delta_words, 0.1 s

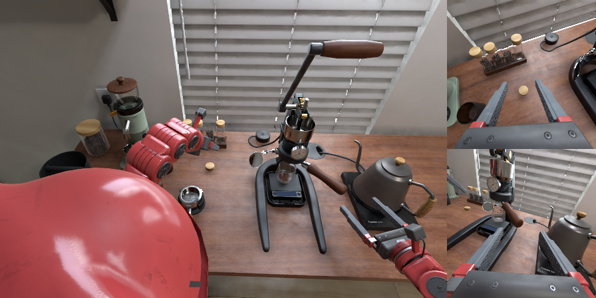R 363 554 363, -19 22 96, 97 -9 21, 80. L -58 568 616, 21 74 63, 95 0 -32, 60. Camera 702, 0 69 73, 100 0 0

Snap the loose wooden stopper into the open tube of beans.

R down 27 near 1 tipaway 0 L down 27
